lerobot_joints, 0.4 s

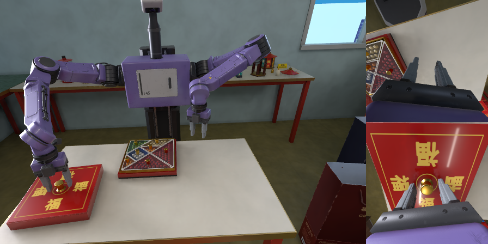R joints 121 46 35 84 -42 -75 26, 560 -362 60, 0 0 -100, -26 96 0, 57. L joints 139 51 41 137 -53 -76 65, 350 179 112, 0 0 -100, 45 90 0, 43. Torso joints 684. Base. Camera 1137 66 606, -88 5 -48, 7 100 -3
{"right_j1.pos": 120.6, "right_j2.pos": 46.5, "right_j3.pos": 35.3, "right_j4.pos": 83.5, "right_j5.pos": -42.1, "right_j6.pos": -74.8, "right_j7.pos": 26.1, "right_grip.pos": 60, "left_j1.pos": 139.0, "left_j2.pos": 50.5, "left_j3.pos": 41.2, "left_j4.pos": 136.9, "left_j5.pos": -52.8, "left_j6.pos": -76.3, "left_j7.pos": 65.0, "left_grip.pos": 45, "t1.pos": 684.0, "forward.pos": 0.0, "left.pos": 0.0, "turn_left.pos": 0.0}

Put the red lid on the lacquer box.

{"right_j1.pos": 120.2, "right_j2.pos": 46.3, "right_j3.pos": 35.2, "right_j4.pos": 83.3, "right_j5.pos": -42.1, "right_j6.pos": -74.5, "right_j7.pos": 25.8, "right_grip.pos": 20, "left_j1.pos": 139.0, "left_j2.pos": 50.5, "left_j3.pos": 41.2, "left_j4.pos": 136.9, "left_j5.pos": -52.8, "left_j6.pos": -76.3, "left_j7.pos": 65.0, "left_grip.pos": 45, "t1.pos": 684.0, "forward.pos": 0.0, "left.pos": 0.0, "turn_left.pos": 0.0}
